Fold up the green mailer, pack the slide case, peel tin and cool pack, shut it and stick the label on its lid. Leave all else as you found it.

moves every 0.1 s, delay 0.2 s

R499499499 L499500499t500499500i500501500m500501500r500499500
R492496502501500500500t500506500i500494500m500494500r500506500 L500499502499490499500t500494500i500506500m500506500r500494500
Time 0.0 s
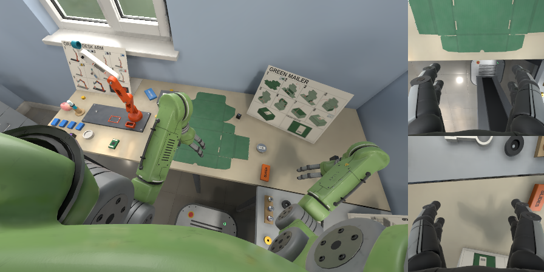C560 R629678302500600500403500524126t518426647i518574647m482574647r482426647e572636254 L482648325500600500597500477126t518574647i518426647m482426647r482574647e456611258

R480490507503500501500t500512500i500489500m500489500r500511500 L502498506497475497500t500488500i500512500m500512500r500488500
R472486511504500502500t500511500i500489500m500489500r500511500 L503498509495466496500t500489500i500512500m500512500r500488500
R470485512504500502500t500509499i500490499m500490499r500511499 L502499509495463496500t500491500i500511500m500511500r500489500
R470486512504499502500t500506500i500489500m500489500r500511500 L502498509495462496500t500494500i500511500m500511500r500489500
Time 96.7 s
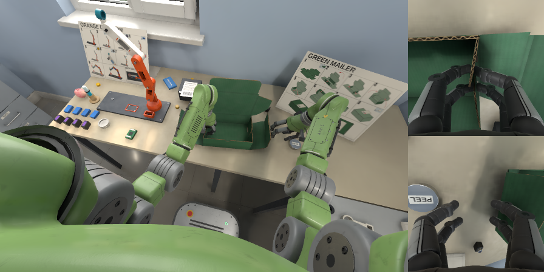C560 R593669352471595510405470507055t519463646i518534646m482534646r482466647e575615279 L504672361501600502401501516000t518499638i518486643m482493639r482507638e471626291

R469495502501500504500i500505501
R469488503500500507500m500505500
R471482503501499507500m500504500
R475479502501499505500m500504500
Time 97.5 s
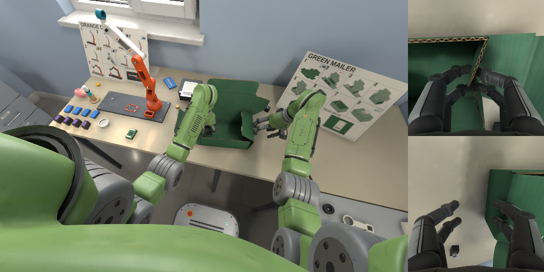C560 R572663354467594512406466506059t519462646i518537647m482538646r482462646e567618276 L503672361501600502401501516000t518499638i518486643m482493639r482507639e471626292

R471507500502500499500i500508500m500504501
R473522496505500496500i500515502m500507502
R479534492508501492500i500525505m500506501
R487544489509503489500i500531509
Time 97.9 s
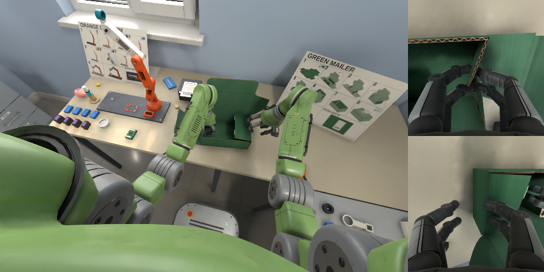C560 R562659356469594515405468505040t519462646i518517639m482537646r482462646e563619275 L503673361501600502401500516000t518499638i518486643m482493639r482508639e471626292

R494551487507503487500i500538514m500501500
R501501502499500501500t500501500i500542518m500497500r500501500 L500501501500500500500
R502496503i500543521
Ri500532512
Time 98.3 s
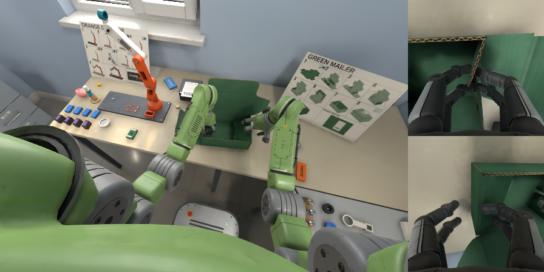C560 R561662356481594528402479504037t519462646i518515626m482541647r482462646e559625267 L504673362501600502401501516000t518499638i518486643m482493639r482508639e472626293

R500504499i500503501
Ri500491501
Ri500488500
Ri500488500
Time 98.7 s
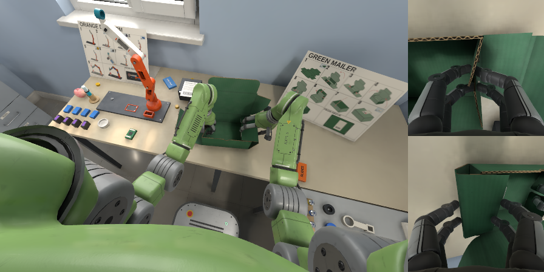C560 R560660356476594524404474504074t519463646i518552647m482538647r482462646e559623268 L503672361501600502401501516000t518499637i518486643m482493639r482507639e471625291

Ri500489499
Ri500490499r500502500
Ri500489499r500503500
Rt500503500i500495499m500495499r500506500
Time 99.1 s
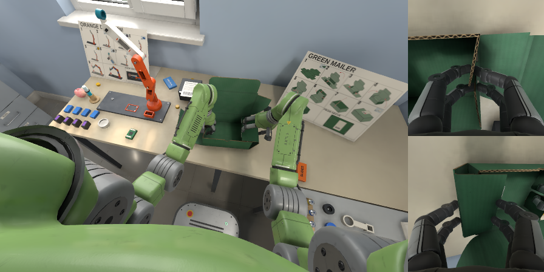C560 R560660356476594525403474504066t519463646i518544647m482538647r482461647e560624268 L504672361501600502401501516000t518499637i518486643m482493639r482507639e471625291

R500500499500499500500t500508499i500489499m500488498r500512499
R500499499499498505500t500514498i500481498m500481496r500521497 L500504500
R500498498498497510500t500514497i500477496m500482495r500522495 L500505500
R498497498498497511500t500509498i500481497m500492498r500516497
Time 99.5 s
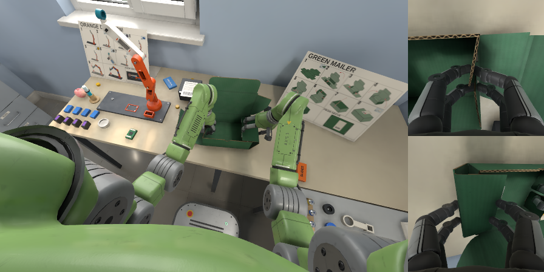C560 R560660356475594525404473503064t519465646i518545647m482531646r482462647e560624268 L504672361501600502401501516000t518499637i518486643m482493639r482507639e471626291

R495498498498496509500t500504499i500485498m500504501r500508499 L499505499
R493499498499496507500t500501500i500489499m500509503r500505500
R492500498t499500500i500491499m500512503r500503500
R491501498t499500500i500493499m500513503r500501500
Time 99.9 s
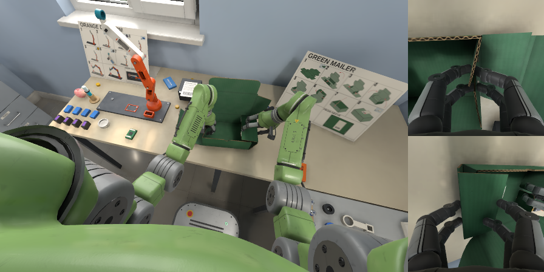C560 R559659356462590522408461502064t519467646i518546647m482521643r482465646e562623270 L503672361501600502401501516000t518499637i518486643m482493639r482507638e471626291

R491502498t499500500i500495499m500508502r500501500
R491502498500497502500t500503500i500491499m500499500r500504500
R492502498t500507499i500485499m500492499r500510499
R493502498t500511498i500480498m500487497r500515498
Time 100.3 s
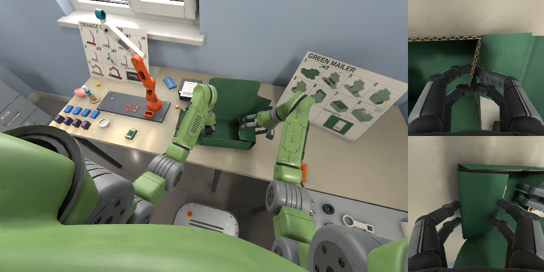C560 R557659356461589522409459502067t518464646i518547647m482533646r482462646e562623271 L504672361501600502401501516000t518499637i518486643m482493639r482507638e471626291

hold
Rm500492498
Rt500510499i500481498m500496500r500513499
Rt500509499i500483498m500498500r500512499
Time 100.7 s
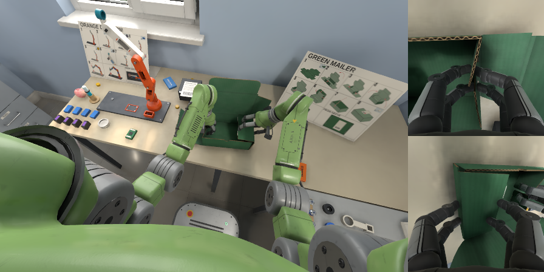C560 R555659356460589522409459502067t518464646i518547647m482527645r482463646e561623270 L504672361501600502401501516000t518499637i518486643m482493639r482507638e471626291

R496502498498498502500t500511499i500480498m500496500r500514499
R496502498493498502500t500516497i500472496m500488498r500522496
R497502499487498503500t500517496i500469494m500487497r500523495
R497501500484498503500i500471494
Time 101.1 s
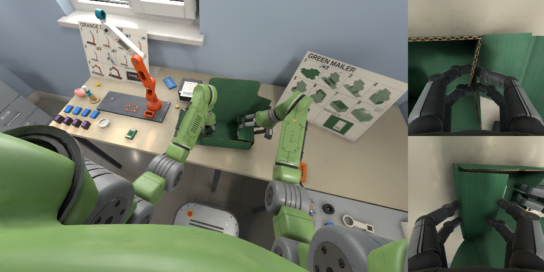C560 R555659356460589521409459502067t518464646i518547647m482527645r482463646e561623271 L504672361501600502401501516000t518499637i518486643m482493639r482507638e471626291

R497498502485499503500t500511499i500489498m500490498r500514498
R496499501491500502500t500503501i500504502m500500501r500504501
R496499500496500501500t500501501i500508503m500503502r500501502
Rt500501500i500509503m500504502r500500501
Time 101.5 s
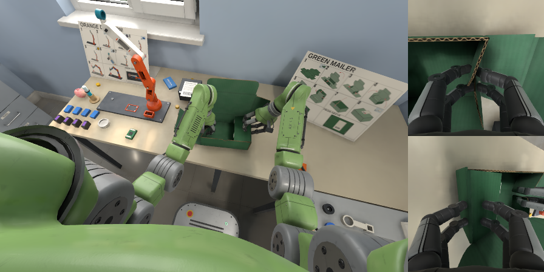C560 R555659356457590502410457510024t518478645i518518642m482516643r482477644e563617280 L503672361501600502401501517000t518499638i518486643m482493639r482507639e471626291

Rt500501500i500507502m500505502r499500501
R496501499500499500500t500501500i500506501m500505502r499499501
R496502498502500496500t500501500i500505501m500505502
R497504496503500492500t501500500i500504500m500504501r500499500
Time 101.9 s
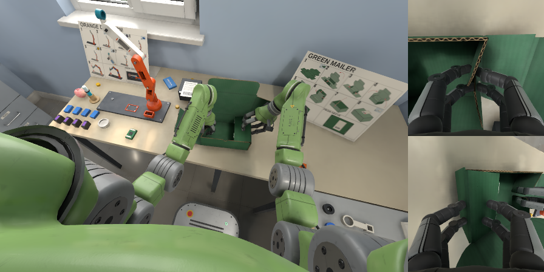C560 R555659356457590501410457511037t518474646i518528646m482520645r482474646e564615282 L503672361501600502401501517000t518499638i518486643m482493639r482507639e471626291

R497505495504500490500i500503500m500503500
R497506496504500489500
R498506496504501490500t499500500i500502500m500502500
R498506496504501492500
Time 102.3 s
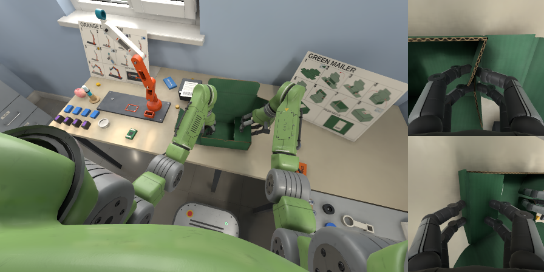C560 R555660355468595506406468509042t519474646i518532646m482524646r482472646e561618278 L503672361501600502401501517000t518499638i518486643m482493639r482507639e471626291

R499506496505501493500t499500500
R499506497504500493500
R499506497504500493500
R499505497504501494500
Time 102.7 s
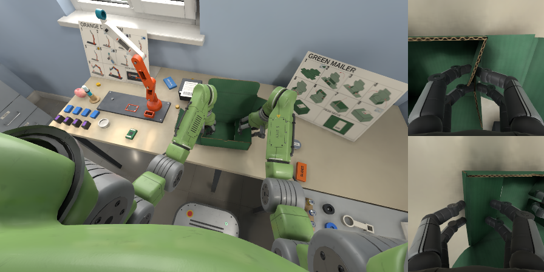C560 R555663354480597512403479508044t518474646i518533646m482526646r482472646e558621273 L504672361501600502401501517000t518499638i518486643m482493639r482507639e471626291

R499505497504501494500
R499506497504501494500t500493501i500499501m500508501r500495501
R499506497504501495500t500492501i500500501m500510501r500494501
R499504498503500497500t500493500r500494500
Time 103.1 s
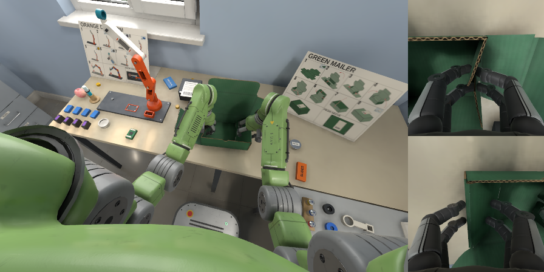C560 R555665353489598518401487508044t518474646i518534646m482526646r482472646e556624268 L504672361501600502401501517000t518499637i518486643m482493639r482507639e471626292

Ri500501500m500503500
hold
L500500500500500500500
hold
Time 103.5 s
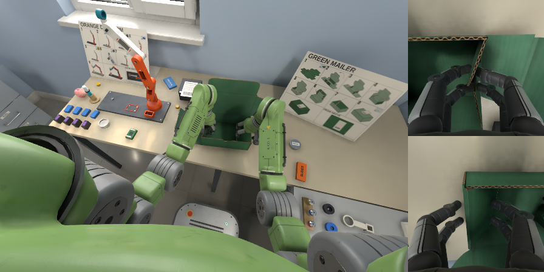C560 R554666353492597521401491508052t518466647i518534647m482535647r482466646e555626265 L504672361501600502401501517000t518499637i518486643m482493639r482507639e471626292

hold
Ri500499500 L500501499
hold
hold
R500502499501501499500r500501501 L501502499
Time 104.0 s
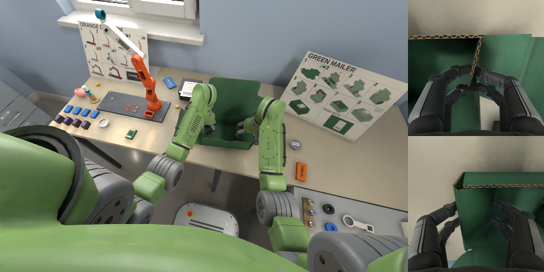C560 R554666352492597521401491508053t518466647i518535647m482535647r482465646e555626265 L503672361502600502401501517000t518499637i518486643m482493639r482507639e471626291

R499504498502501498500 L501503500
R499505498503501497500i500499500r500501500 L501504500
R500506498503501497500 L501505500
R500507498504501497500
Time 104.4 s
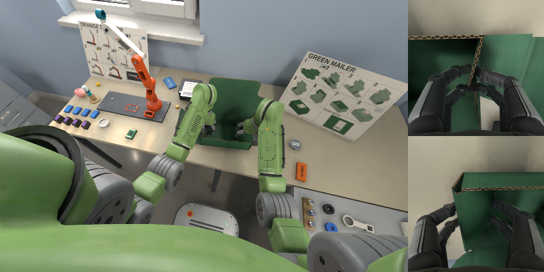C560 R554667352494597523401492509053t518466647i518534647m482535647r482465647e554626264 L504672361502600502401501517000t518499638i518486643m482493639r482507639e471626291

R499507498504501496500
R499506498505501495500
R499506498505501496500
R500504498503500497500
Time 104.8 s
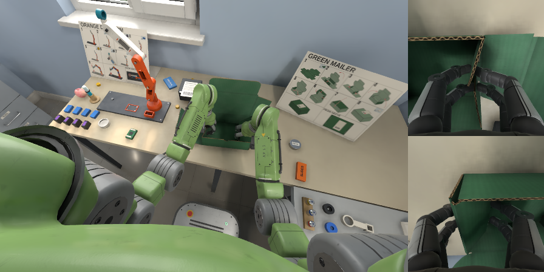C560 R554670352500596529401497510052t518466647i518534646m482535647r482466647e554629260 L504672362502600502401501517000t518499637i518486643m482493639r482507639e471626292

R500502499
hold
hold
hold
